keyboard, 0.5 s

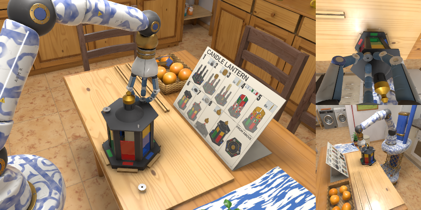R -38 550 758, -7 99 -9, -2 -9 -100, 27, tips 0 -22 147, 19 11 147, -18 10 146. Base. Camera 763, 2 61 79, 100 -3 0

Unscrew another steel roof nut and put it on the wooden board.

> d1 r1 k2 e24 l2
